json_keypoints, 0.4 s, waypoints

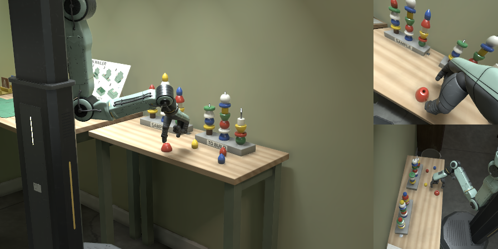R 363 -228 71, 1 25 -97, 100 -4 0, 47, tips 19 11 149, 20 101 150, 8 53 90, -13 48 80. Camera -1238 -1545 738, 76 59 -28, 61 -79 0
{"arm": {"points": [361.6, -258.0, 186.7, 329.7, -226.5, 70.5, 396.3, -229.4, 70.5], "thumb": [19.3, 11.0, 148.6], "index": [19.5, 100.8, 150.4], "middle": [7.6, 52.7, 89.5], "ring": [-13.3, 48.4, 79.8]}}

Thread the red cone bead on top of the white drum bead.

{"arm": {"points": [360.6, -255.7, 184.4, 328.7, -223.9, 68.5, 394.3, -226.5, 68.2], "thumb": [19.2, 11.1, 148.6], "index": [19.5, 101.0, 150.4], "middle": [7.4, 52.3, 89.1], "ring": [-13.3, 48.7, 80.1]}}
